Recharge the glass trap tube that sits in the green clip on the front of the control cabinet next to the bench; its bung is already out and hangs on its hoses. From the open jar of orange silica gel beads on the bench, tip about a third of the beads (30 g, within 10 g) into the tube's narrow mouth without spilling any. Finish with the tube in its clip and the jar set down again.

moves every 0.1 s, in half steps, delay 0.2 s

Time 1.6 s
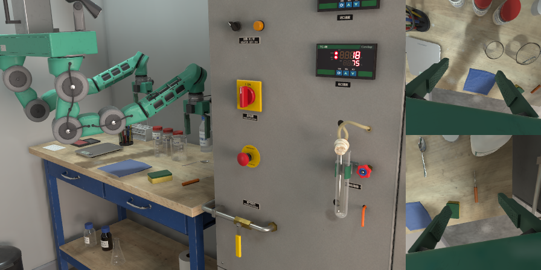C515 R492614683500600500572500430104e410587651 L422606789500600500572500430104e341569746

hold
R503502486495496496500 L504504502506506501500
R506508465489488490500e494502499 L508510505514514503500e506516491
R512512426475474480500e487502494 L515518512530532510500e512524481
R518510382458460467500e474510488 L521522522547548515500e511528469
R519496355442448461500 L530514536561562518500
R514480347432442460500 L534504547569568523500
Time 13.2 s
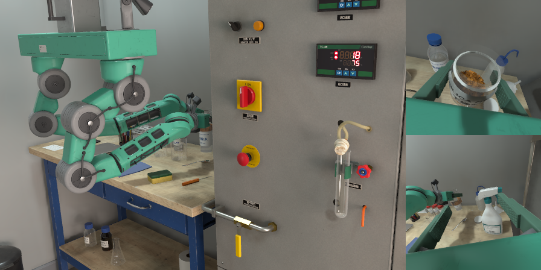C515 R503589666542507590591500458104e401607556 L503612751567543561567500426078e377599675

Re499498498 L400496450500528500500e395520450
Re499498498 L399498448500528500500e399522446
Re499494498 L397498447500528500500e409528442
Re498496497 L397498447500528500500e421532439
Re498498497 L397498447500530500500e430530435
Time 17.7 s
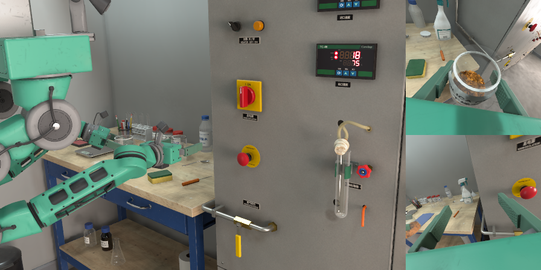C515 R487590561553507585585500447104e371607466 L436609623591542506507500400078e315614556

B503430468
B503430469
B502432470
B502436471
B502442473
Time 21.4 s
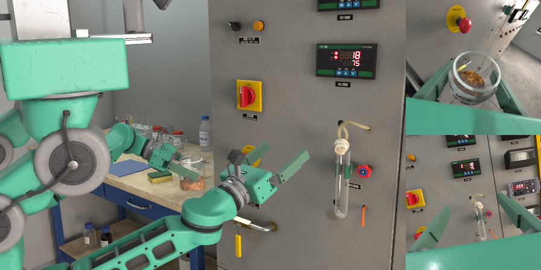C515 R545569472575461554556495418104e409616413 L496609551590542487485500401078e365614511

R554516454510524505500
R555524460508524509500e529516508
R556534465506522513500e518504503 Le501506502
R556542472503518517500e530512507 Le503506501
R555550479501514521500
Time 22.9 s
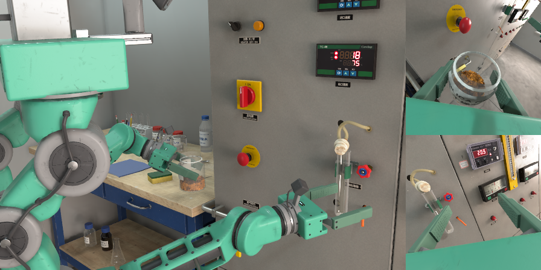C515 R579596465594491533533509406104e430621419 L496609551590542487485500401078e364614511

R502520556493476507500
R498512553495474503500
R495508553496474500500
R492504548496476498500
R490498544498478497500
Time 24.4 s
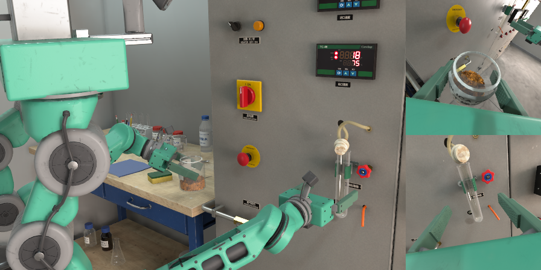C515 R576601493570497571571500430104e444627423 L496609551590542487485500401078e364614511

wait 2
R506500506502500499460
R514500515502498499460
R525500529500498500460
R531498537500500500500
R536498541500500500460
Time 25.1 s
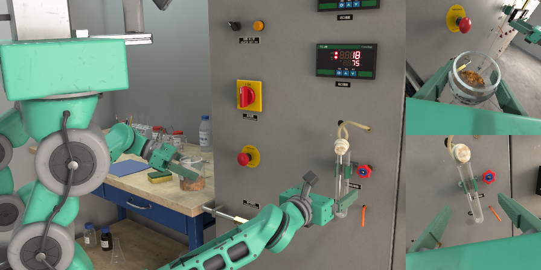C515 R577601494570496572572500430104e445627423 L496609551590542487485500401078e364614511

R536502541500500500460
R534502538500500500463
R529500534
R527498528
R525500524
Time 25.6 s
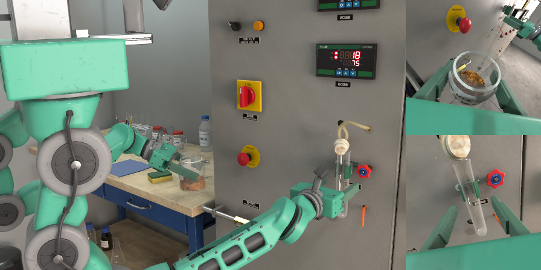C515 R586601504569496572572500431069e455626427 L496609551590542487485500401078e364614511

R521500522
R515500516
R508500509
hold
hold
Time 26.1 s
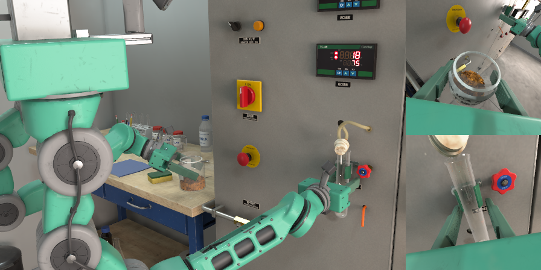C515 R591601510569496572572500431050e462625430 L496609551590542487485500401078e364614511

hold
R500500500500500500460
R500500500500500500460
R500500500500500500460
hold
R500500500500500500460
R500500500500500500464
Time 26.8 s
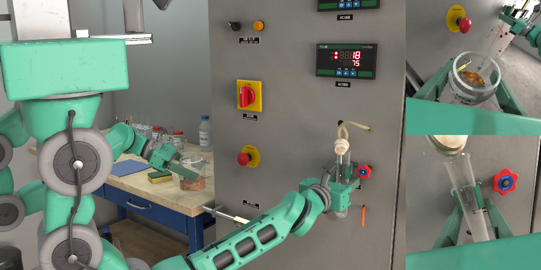C515 R592601510569496572572500431044e462625430 L496609551590542487485500401078e364614511

hold
hold
hold
hold
R500500500500498500500
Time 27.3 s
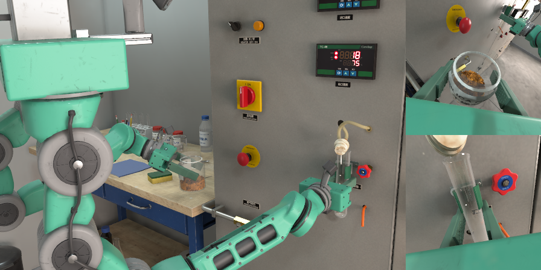C515 R592601510569496572572500431031e462625430 L496609551590542487485500401078e364614511

R499500498500492500500
R498500497500484500500
R496500493500474500500
R493500493500468500500
R491500489500462500500
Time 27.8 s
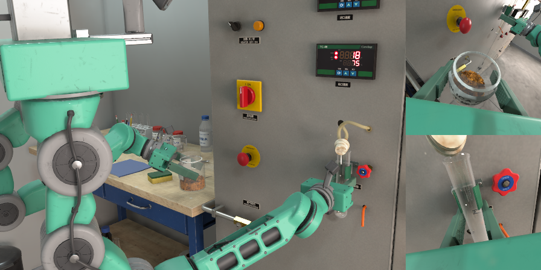C515 R591601510564496577577500436031e463625430 L496609552590542487485500401078e364614511

R489500486502462499500
R486500485502462499500
R485500484500462500500
R482500483500460500500
R480500480502460499500
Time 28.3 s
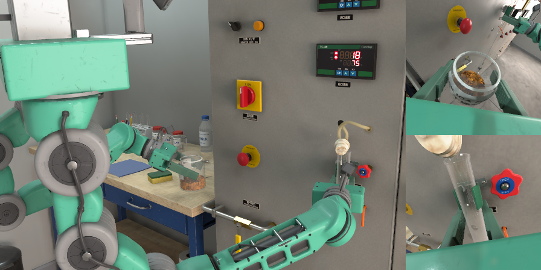C515 R589601511538496593593500462031e473623430 L496608552590542487485500401078e364614511

R479500478502462499500
R476500477502462499500
R472502478501460497500
R468504475500462496500 L499494498
R464508478498466497500 L500484500
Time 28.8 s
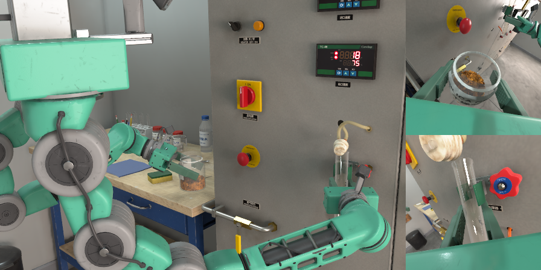C515 R584601508507496600600501494031e486617430 L496609552590542487485500401078e365614511

R464508480499472498500e518486498 L498464501e516514511
R462506481500476500500 L500442500e529522520
R445508476500482500500e503500498 L502430499503500501500e536528527
R419508469e442532487 L504430495507498500500e536522531
R395512472493498500500e408550485 L508444490514494500500e525516532
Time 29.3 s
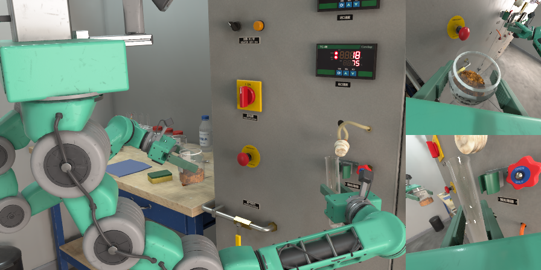C515 R575603503482496598598499518031e493613429 L496601551590542487485500401078e367616512

R383516480485500498500e397552487 L510460482520492502500e509510530
R389508492475500494500e408534492 L514468477526490500500e499504529
R401506504467500493500e421522495 L520476475531488500500e494502532
R409506510462500493500e433514500 L521480473533488500500e497504533
R410508512462500493500e438508499 L518480472535488499500e506504536
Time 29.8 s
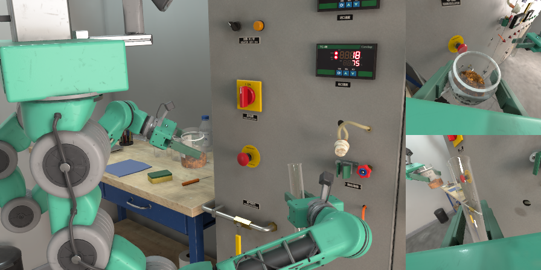C515 R551605498481509598598500519031e474622426 L498589548590544499491515402078e372619520

R409506510462502493500e441504500 L518478472535488499500e515506535
R408506508462500493500e444502498 L518482472535488499500e524508530
R410506507462500493500e447500495 L519480474535488499500
R413506508460500492500e453498497 L521480473535486499500
R414506507462502493500e457496496 L520478471535486499500
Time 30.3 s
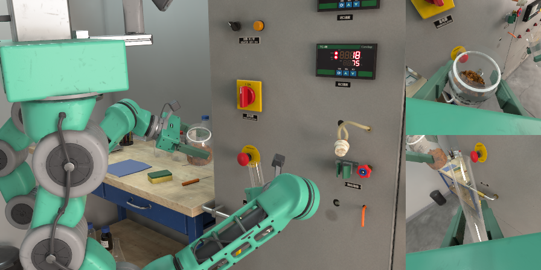C515 R528607500483540590598500518031e458624426 L503585541589541521501543410079e374621528

R416504506462502493500 L520478471536488501500
R428504503469500496500 L514478474532490501500
R447500503478500495500 L512482478526490500500
R472502501487500499500 L509488485516494499500
R487502501494500499500 L505494492509496499500
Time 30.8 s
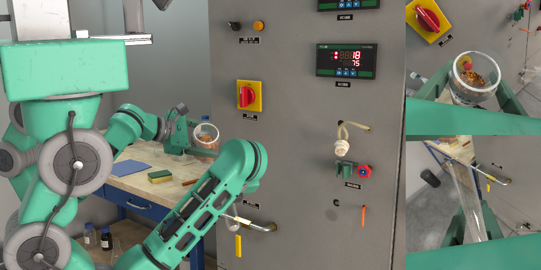C515 R509608502487565575599500517031e447623424 L507580534586532540510567426079e385622531

R497500499 L502498499
hold
hold
hold
hold
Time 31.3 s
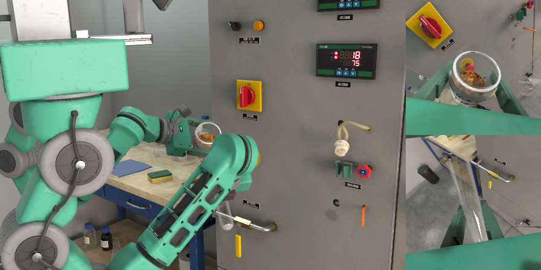C515 R507609502488568572599499517031e446623424 L508579533585529544512571430078e388622530

hold
L499500503
hold
hold
hold
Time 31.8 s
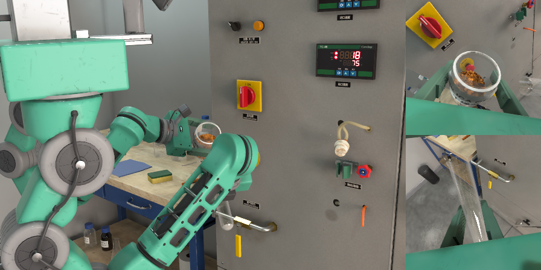C515 R507609502488568572599499517031e446623424 L508579533585529544512571430078e388622530

hold
hold
hold
hold
hold
